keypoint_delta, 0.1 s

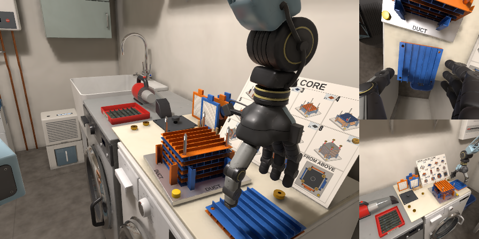R 168 294 409, 1 100 1, 80 -1 60, 122, tips 0 -75 175, 30 72 178, 0 71 178, -30 71 178. Base. Camera 402, 1 36 93, 100 -3 0

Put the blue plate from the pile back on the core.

R503521495489500508514500488t500500500i500500500m500500500r500500500 B500500500
